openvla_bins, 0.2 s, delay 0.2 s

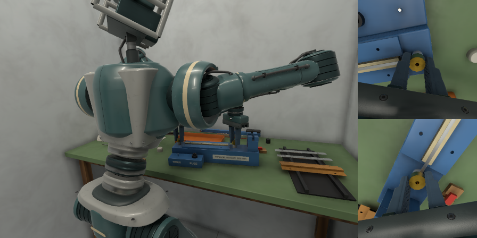R 248 98 807, 6 97 23, -43 -18 88, 24. L 1 95 878, 5 97 23, -77 -11 63, 23. Base. Camera 391, -6 -97 -23

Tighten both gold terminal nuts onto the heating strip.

128 128 128 133 215 149 42 128 128 129 132 217 149 41 128 128 128
